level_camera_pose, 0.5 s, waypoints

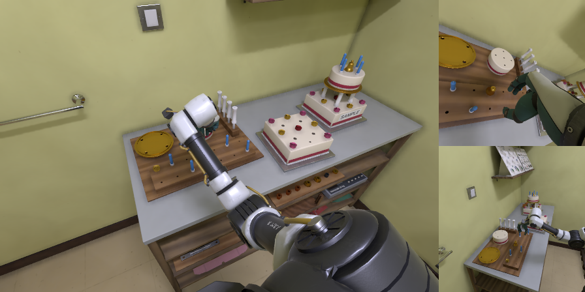R -57 525 587, 1 100 1, 5 -1 100, 39, tips 14 20 124, 24 74 125, 6 74 125, -10 40 66, -22 39 60. Base. Head -41 44. Camera 717, 0 70 72, 100 0 0
R486631397501600501505499600039t500500500i500500500m500500500r500500500l500500500 B500500500 E500500

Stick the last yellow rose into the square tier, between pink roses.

R445649391499600500447499585039
